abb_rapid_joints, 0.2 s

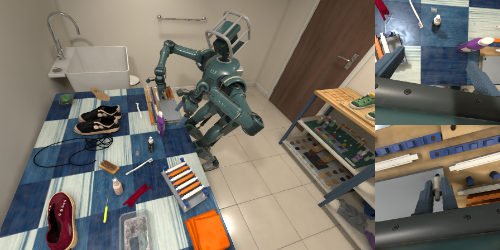R joints 100 30 -106 102 -83 77 -111, 443 -99 813, 0 0 -100, 1 -100 0, 15. L joints 94 83 -63 117 92 -90 24, 428 369 1015, 50 -8 -86, -18 -98 -1, 110. Torso joints 267. Base. Camera 622 1001 1594, -27 -67 -69, -96 28 10
T_ROB_R: MoveAbsJ [100.1,30.2,-106.5,102.1,-83.5,77.0,-110.7], vmax, fine, tool0;
T_ROB_R: g_MoveTo 14.9;
T_ROB_L: MoveAbsJ [93.8,83.2,-63.1,117.4,91.8,-89.6,24.4], vmax, fine, tool0;
T_ROB_L: g_MoveTo 110.0;
Set_torso [267.1];
Set_base [0.0,0.0,0.0];

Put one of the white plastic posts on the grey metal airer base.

T_ROB_R: MoveAbsJ [100.0,30.2,-106.5,102.3,-83.7,76.8,-110.4], vmax, fine, tool0;
T_ROB_R: g_MoveTo 9.1;
Set_base [-0.1,0.1,0.0];
